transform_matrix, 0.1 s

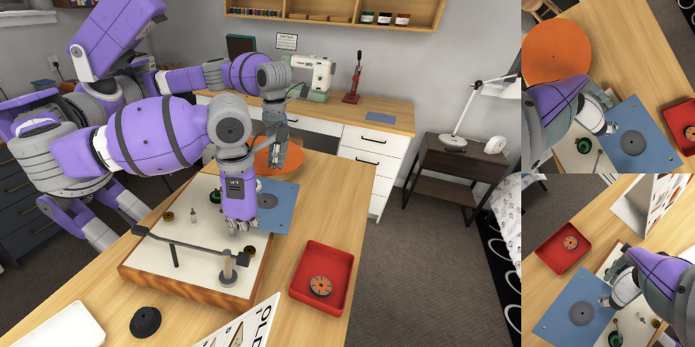R 634 -231 1043, 5 67 -74, 9 -74 -66, 32, tips 15 23 124, 21 70 126, 4 70 126, -12 71 122. L 638 -30 1035, 6 -67 -74, -7 -74 66, 31, tips 15 -24 124, 21 -70 125, 4 -70 125, -12 -71 122. Base. Camera 741 -649 1423, -19 80 -56, 97 25 3
right matrix: 0.994 0.093 0.049 0.634 0.037 -0.745 0.666 -0.231 0.099 -0.661 -0.744 1.043; gripper: 0.032; thumb: 0.015 0.023 0.124; index: 0.021 0.070 0.126; middle: 0.004 0.070 0.126; ring: -0.012 0.071 0.122
left matrix: 0.996 -0.069 0.062 0.638 -0.010 -0.744 -0.668 -0.030 0.092 0.664 -0.742 1.035; gripper: 0.031; thumb: 0.015 -0.024 0.124; index: 0.021 -0.070 0.125; middle: 0.004 -0.070 0.125; ring: -0.012 -0.071 0.122
base: 0.000 0.000 0.000

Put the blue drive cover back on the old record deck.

right matrix: 0.996 0.057 0.067 0.640 -0.003 -0.741 0.671 -0.228 0.088 -0.669 -0.738 1.017; thumb: 0.015 0.023 0.125; index: 0.021 0.071 0.126; ring: -0.012 0.072 0.122
left matrix: 0.996 -0.060 0.066 0.641 0.000 -0.742 -0.670 -0.031 0.089 0.667 -0.739 1.015; gripper: 0.032
